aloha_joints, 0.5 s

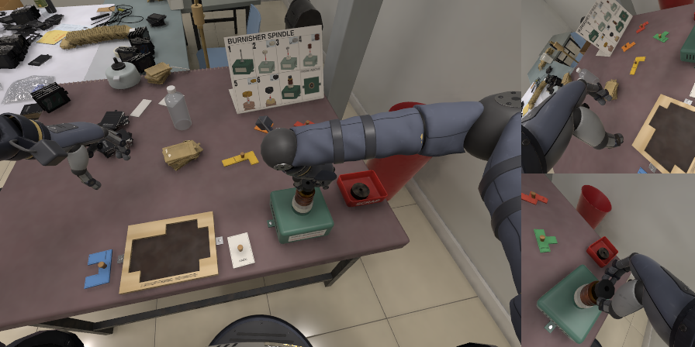R joints 86 21 -106 108 62 -107 150, 474 -108 202, 0 1 -100, 48 -88 -1, 29, tips 15 24 124, 24 69 125, 6 68 125, -10 43 56, -22 42 51. L joints 101 92 -99 133 74 -58 29, 420 319 322, 0 0 -100, -95 30 0, 64, tips 15 -7 125, 24 -86 126, 6 -86 125, -10 -40 66, -22 -39 60. Torso joints 795. Base. Head 2 53. Camera 123 2 713, 60 2 -80, 3 -100 0
[1.764, 1.604, -1.736, 2.326, 1.295, -1.010, 0.502, 0.67, 0.015, -0.007, 0.125, 0.024, -0.086, 0.126, 0.006, -0.086, 0.125, -0.010, -0.040, 0.066, -0.022, -0.039, 0.060, 1.495, 0.364, -1.842, 1.876, 1.090, -1.860, 2.611, 0.30, 0.015, 0.024, 0.124, 0.024, 0.069, 0.125, 0.006, 0.068, 0.125, -0.010, 0.043, 0.056, -0.022, 0.042, 0.051, 0.795, 0.000, 0.000, 0.000, 0.027, 0.931]

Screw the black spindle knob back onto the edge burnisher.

[1.762, 1.603, -1.738, 2.324, 1.293, -1.006, 0.502, 0.67, 0.015, -0.007, 0.125, 0.024, -0.087, 0.125, 0.006, -0.087, 0.125, -0.010, -0.040, 0.066, -0.021, -0.039, 0.059, 1.504, 0.331, -1.851, 1.820, 1.168, -1.882, 2.716, 0.15, 0.017, 0.041, 0.120, 0.022, 0.060, 0.123, 0.006, 0.063, 0.123, -0.010, 0.043, 0.055, -0.021, 0.042, 0.051, 0.796, 0.000, 0.000, 0.000, 0.026, 0.929]
